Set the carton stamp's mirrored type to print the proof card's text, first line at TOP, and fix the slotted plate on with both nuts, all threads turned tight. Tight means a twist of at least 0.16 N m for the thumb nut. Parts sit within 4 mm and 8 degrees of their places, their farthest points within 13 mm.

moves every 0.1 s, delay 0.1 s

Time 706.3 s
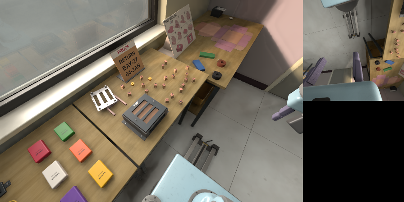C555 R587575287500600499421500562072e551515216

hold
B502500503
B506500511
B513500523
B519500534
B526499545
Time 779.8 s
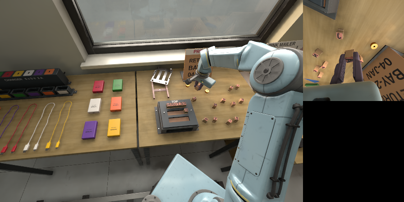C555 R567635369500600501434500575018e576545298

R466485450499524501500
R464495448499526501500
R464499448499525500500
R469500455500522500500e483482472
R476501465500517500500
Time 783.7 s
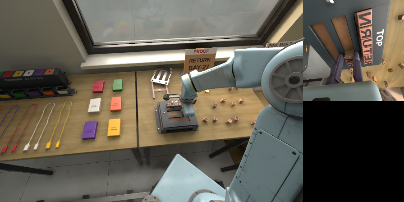C555 R543638332500600500490500600025e559528279

R508483499500503500500
R519484498500506500500
R535490497500510500500
R550496496500514500500
R560500496500517500500
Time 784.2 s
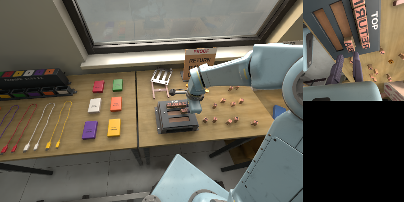C555 R551630331500600500499500600025e562524272

R563501495500518500500
R562504495500518500500
R558509495500517500500
R542522496500513500500
R525531498500507499500
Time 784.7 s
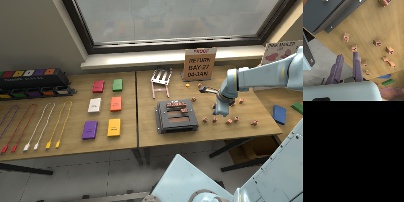C555 R584632329499600500532500595025e573525271

R511528499500503499500
R504520499
R500510500
hold
hold
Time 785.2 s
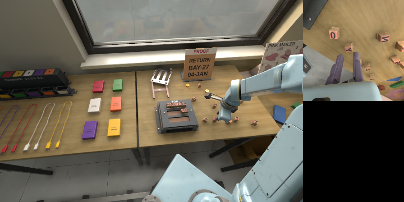C555 R591644328500600500538500592025e578530279

R500500500
hold
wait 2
R499506499
R498512499
R498516499
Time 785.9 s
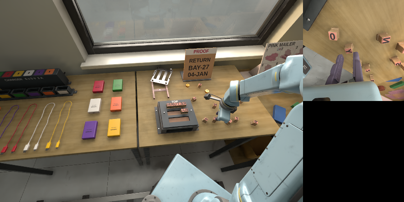C555 R590646328500600500538500593025e578530279

R499516499500501500500
R500513500
R500510500500500500491e506505506
R500506499
R500502498
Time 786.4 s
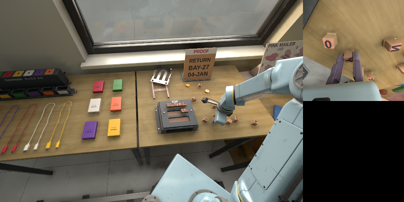C555 R590653328500600500538500592020e579534284

R499501498500500500494
hold
hold
hold
R500494500
R499484500
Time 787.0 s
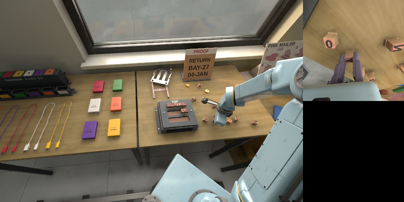C555 R590653327500600500538500592018e580534284

R495469501500499500500
R489457501500497500500
R475453502500493500500
R460458504500489500500
R446471505499485500500
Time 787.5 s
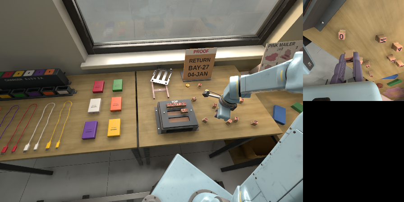C555 R584636328500600501533499594018e574526273

R438485505499483500500
R435495506500483501500
R436499505500483501500
R445501504500485500500
R456502504500488500500
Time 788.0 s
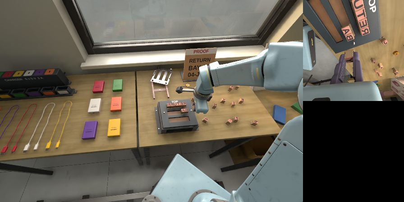C555 R552627330500600500504500600018e562523270

R472505503500492501500
R487508501
R495506500
hold
R500500500500499500500
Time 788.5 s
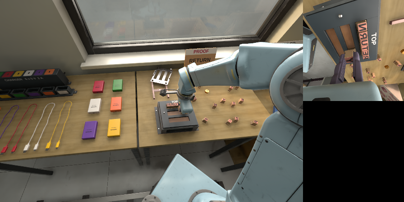C555 R538630331500600500491500600018e557525273

hold
R500500500500500500500
hold
hold
R500503500
R500506500
